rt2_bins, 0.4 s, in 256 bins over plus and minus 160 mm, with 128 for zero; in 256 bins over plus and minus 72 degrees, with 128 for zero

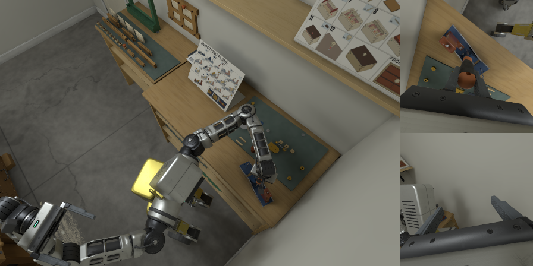R -39 -273 683, 97 6 -24, 8 -99 7, 110. L 399 226 190, 1 11 -99, -99 13 0, 31. Base. Camera 314 -164 1321, -23 41 -88, 93 37 -7

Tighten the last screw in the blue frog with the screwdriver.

0 128 128 128 128 128 128 0 127 127 128 128 127 215 254 128 128 128
